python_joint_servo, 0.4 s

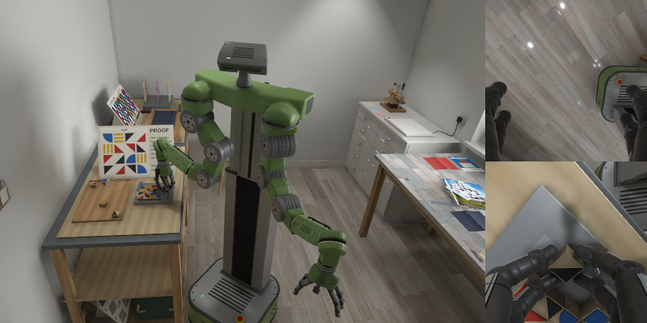R joints 93 -47 55 99 129 136 -48, 70 -435 41, 0 0 -100, 10 99 0, 16, tips 19 -16 146, 18 16 146, -18 16 146, -18 -16 146. L joints 52 -11 74 51 118 150 156, 346 532 140, 0 0 -100, 0 -100 0, 126, tips 18 74 147, 18 -74 147, -18 -74 147, -18 74 147. Torso joints 726. Base. Camera 1140 673 1094, -74 -44 -50, -53 84 5
right.servo_j([1.616, -0.826, 0.966, 1.727, 2.244, 2.381, -0.839])
right.gripper.move(0.016)
right.move_thumb(0.019, -0.016, 0.146)
right.move_index(0.018, 0.016, 0.146)
right.move_middle(-0.018, 0.016, 0.146)
right.move_ring(-0.018, -0.016, 0.146)
left.servo_j([0.899, -0.197, 1.295, 0.884, 2.057, 2.624, 2.729])
left.gripper.move(0.126)
left.move_thumb(0.018, 0.074, 0.147)
left.move_index(0.018, -0.074, 0.147)
left.move_middle(-0.018, -0.074, 0.147)
left.move_ring(-0.018, 0.074, 0.147)
torso.move(0.726)
base.move(0.000, 0.000, 0.000)

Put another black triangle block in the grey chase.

right.servo_j([1.538, -0.879, 1.078, 1.695, 2.030, 2.458, -0.868])
right.gripper.move(0.013)
right.move_thumb(0.019, -0.015, 0.146)
right.move_index(0.018, 0.015, 0.146)
right.move_middle(-0.018, 0.015, 0.146)
right.move_ring(-0.018, -0.015, 0.146)
